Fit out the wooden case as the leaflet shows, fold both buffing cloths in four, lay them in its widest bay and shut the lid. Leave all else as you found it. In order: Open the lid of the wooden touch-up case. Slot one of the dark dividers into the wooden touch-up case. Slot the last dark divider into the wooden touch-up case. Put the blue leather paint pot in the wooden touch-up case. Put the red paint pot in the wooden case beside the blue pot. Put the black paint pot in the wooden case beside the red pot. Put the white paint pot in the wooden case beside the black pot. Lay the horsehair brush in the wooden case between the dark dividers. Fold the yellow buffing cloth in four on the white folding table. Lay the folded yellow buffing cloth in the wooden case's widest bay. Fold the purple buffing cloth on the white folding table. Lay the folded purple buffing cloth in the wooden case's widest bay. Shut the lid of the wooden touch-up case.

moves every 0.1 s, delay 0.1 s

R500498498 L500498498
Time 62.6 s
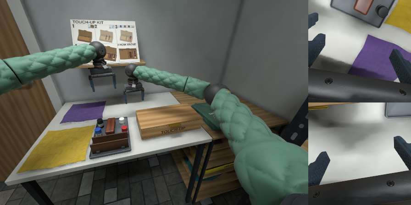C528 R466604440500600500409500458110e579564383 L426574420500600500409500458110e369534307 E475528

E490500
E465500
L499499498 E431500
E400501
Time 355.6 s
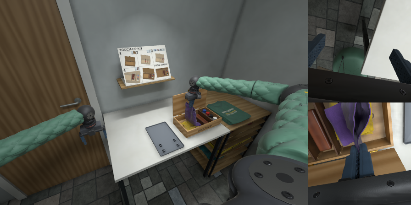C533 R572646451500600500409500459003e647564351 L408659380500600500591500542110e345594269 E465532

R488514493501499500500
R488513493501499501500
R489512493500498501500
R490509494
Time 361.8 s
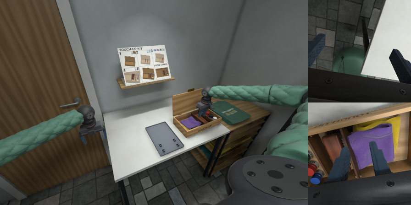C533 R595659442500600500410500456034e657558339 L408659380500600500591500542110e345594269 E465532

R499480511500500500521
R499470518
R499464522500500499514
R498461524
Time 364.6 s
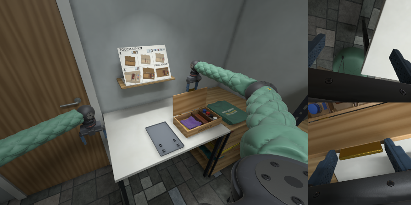C533 R582627492500600500410500456076e624569371 L409659380500600500591500542110e345593269 E465532

R500498498500500500496
hold
R500497498501500500496
hold
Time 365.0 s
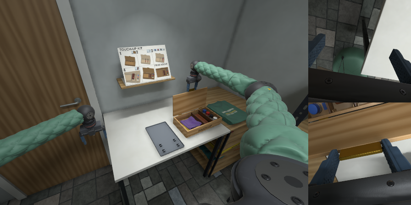C533 R582627492500600499410499456070e624569370 L409659380500600500591500542110e346593269 E465532

R500497498500500500496
hold
hold
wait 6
R502496494
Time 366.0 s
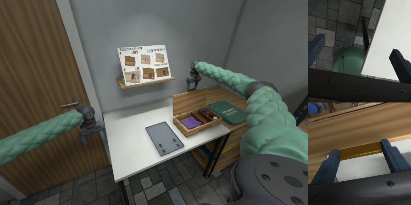C533 R582627492500600500410500456070e624569370 L409659379500600500591500542110e345593269 E465532

R504495490
R506495485
R508495481
R510496477
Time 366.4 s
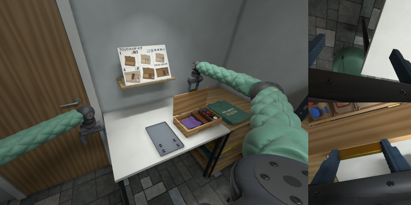C533 R584626487500600500410500456070e628568368 L409659379500600500591500542110e346593269 E465532

R512497473
R513499470
R514501468
R514504468
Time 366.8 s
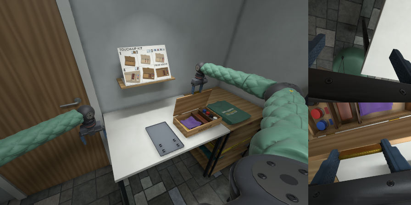C533 R590626475500600500410500456070e641565357 L408659380500600500591500542110e345593269 E465532

R514506468
R514509469
R513511469
R513513470
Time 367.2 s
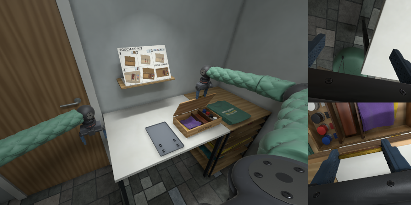C533 R596631462500600500410500456070e651561347 L408659380500600500591500542110e345593269 E465532

R512515472
R512518473
R511519475
R510520477502500501500
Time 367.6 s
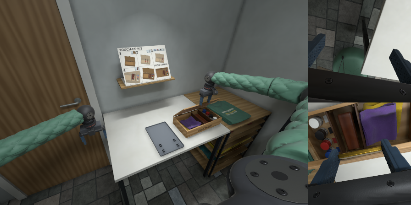C533 R601638453500600500410500456070e656558341 L408659380500600500591500542110e345594269 E465532

R508520480505500502500
R508521481506500503500
R507520483506500503500
R507521484506500503500
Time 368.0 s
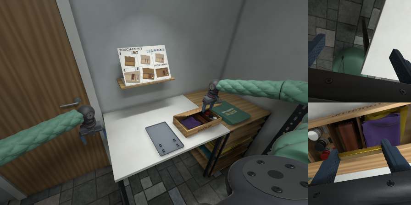C532 R605649444496600509410500456070e662552332 L408659380500600500591500542110e345594270 E465532

R505520486506500503500e504500494
R505520487506500503500e502502497
R504519489506500503500e502502497
R504520490507500504500e500501500
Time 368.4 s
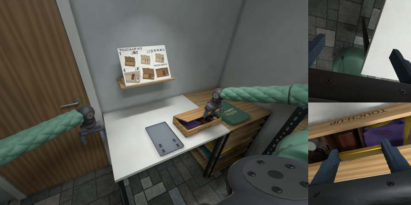C533 R607660440491598518410500456070e665550327 L408659380500600500591500542110e345594270 E465532

R503517492508500504500
R503515493508500504500
R502513494507500504500
R502512495506500503500
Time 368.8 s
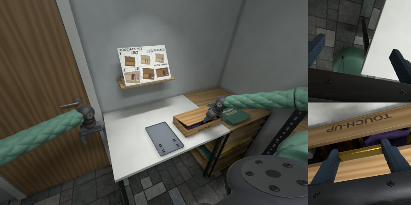C533 R608668437485594530410500456070e666548324 L408659380500600500591500542110e345594270 E465532

R501510496505500503500
R501508497504500502500
R501506497503500502500
R500502497502500501500
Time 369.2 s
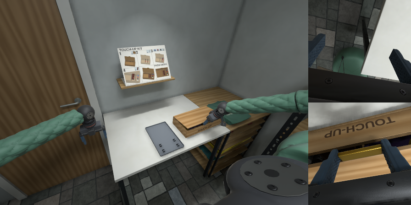C533 R608672437482591536410500456070e666548324 L408659380500600500591500542110e345594270 E465532

hold
hold
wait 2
R500499499
R500501499501500501500
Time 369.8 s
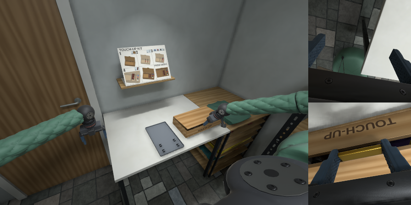C533 R608673436482591538410500456070e667548324 L408659380500600500591500542110e345594269 E465532

R500502499502500501500
R500502499503500501500
R500502499502500501500
R500502499502500501500
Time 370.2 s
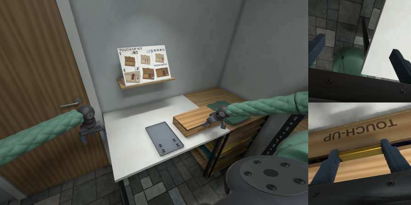C532 R608675437480589541410500456070e666548324 L408659380500600500591500542110e345594270 E465532

R500502499502500501500
R500502499502500501500
R500502499502500501500
R500501499
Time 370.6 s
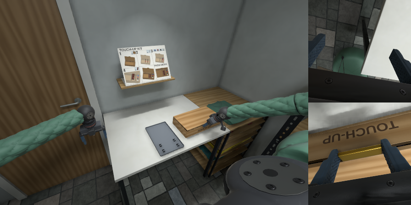C532 R609677437479588543410500456070e666549325 L408659380500600500591500542110e345594270 E465532

R500501499501500501500
R500501499
R500501499501500500500
hold
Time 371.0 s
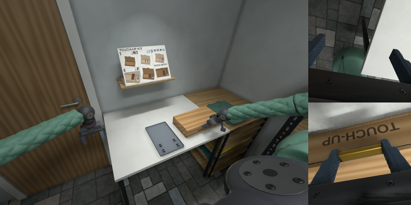C532 R609678437478587545410500456070e666549325 L408659380500600500591500542110e345594270 E465532

R499498498
R500498499
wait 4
R500498499500500500529
hold
